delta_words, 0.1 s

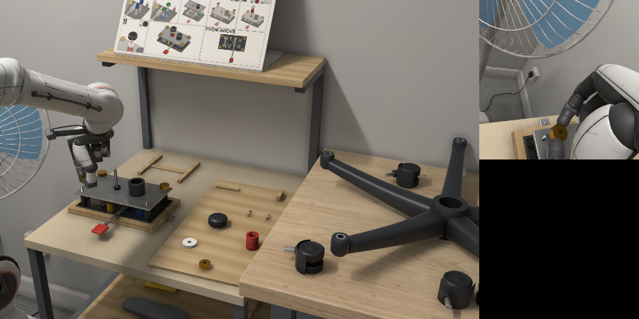R -391 705 1314, -3 100 3, -47 -4 88, 10, tips 25 43 154, 25 86 157, 9 64 89, -15 60 80, -31 59 72. Base. Camera 785, 0 44 90, 100 -1 0

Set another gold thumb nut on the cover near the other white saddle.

R right 1 down 4 tipaway 0 close 10t501504499i501496497m500500500r500500500l501500500 B500500500
